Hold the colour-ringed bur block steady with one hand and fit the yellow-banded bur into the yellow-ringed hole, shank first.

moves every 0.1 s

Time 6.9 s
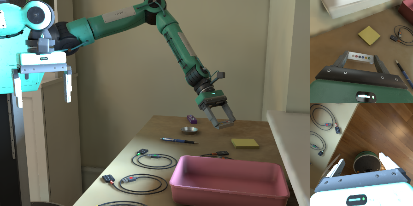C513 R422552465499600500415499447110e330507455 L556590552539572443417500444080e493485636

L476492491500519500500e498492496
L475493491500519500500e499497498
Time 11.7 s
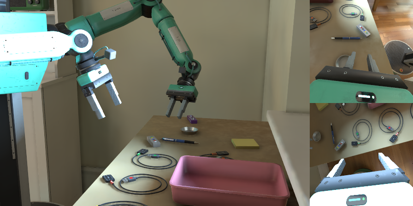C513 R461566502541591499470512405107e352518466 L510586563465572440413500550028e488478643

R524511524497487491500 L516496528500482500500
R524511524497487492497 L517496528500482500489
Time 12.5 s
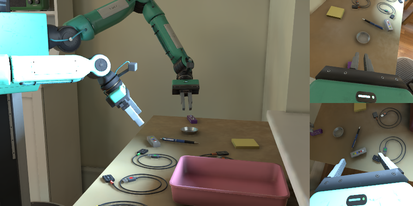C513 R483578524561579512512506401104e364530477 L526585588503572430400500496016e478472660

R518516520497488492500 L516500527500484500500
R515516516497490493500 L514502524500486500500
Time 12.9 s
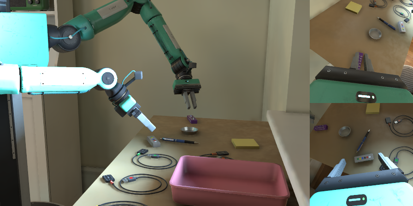C513 R489585531565574518526500403104e367536483 L532586597516572432403500477016e475472665

R501507503 L503503507500496500500
R500504501500499499500 L501502504
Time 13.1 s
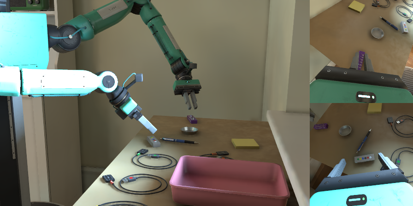C513 R489587531565573519527500404104e368537484 L532587598517572432403500475016e474473666

hold
L499500500
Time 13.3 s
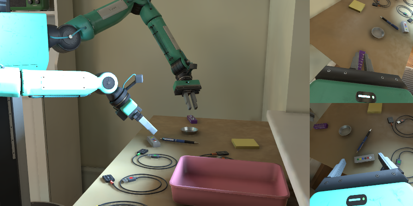C513 R490588531565573519528500404104e368538484 L533588599517572432403500475016e475473666

hold
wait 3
R498499501
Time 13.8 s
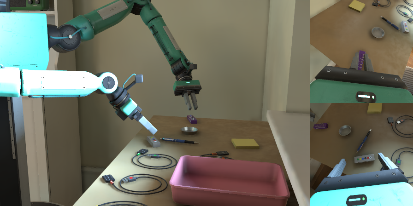C513 R489587531565573519528500404104e368538484 L533588598517572432403500475016e475474666

R497498501
hold
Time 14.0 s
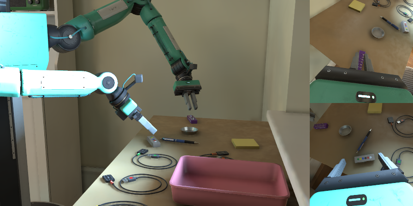C513 R489587531565573519528500404104e368538484 L533588598517572432403500475016e475474666

R498498500
hold
hold
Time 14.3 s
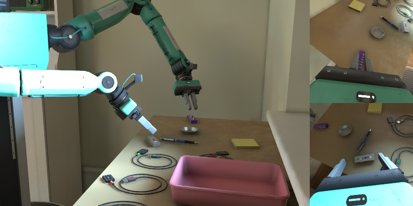C513 R489587531565573519528500404104e367538484 L533588598517572432403500475016e475474666

R500501500 L499500498
R501504499 L499501496
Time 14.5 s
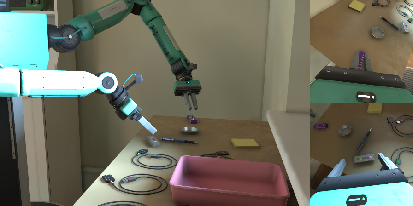C513 R489588531565573519528500404104e368538484 L533588598517572432403500475016e475474666

R502507498 L499502494500499500500
R502509497 L499503493
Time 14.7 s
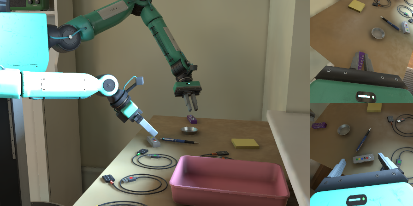C513 R490590530565573519528500404104e368539484 L533589596518572433403500474016e475475666

R502511498 L499505492
R501513499 L499507492
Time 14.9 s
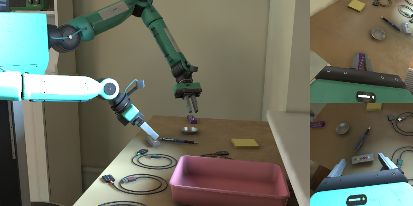C513 R491593530565573519528500404104e368540485 L533590594518572433403500474016e476476666

R501513499 L499509494
R500511500 L499508496500499499500
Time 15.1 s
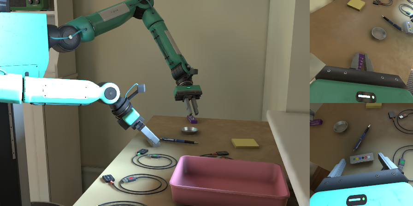C513 R491596529565573519528500404104e368542486 L533593593518572433403500474016e478479666

R499508500500501499500 L499505498
R498505500 L498504499
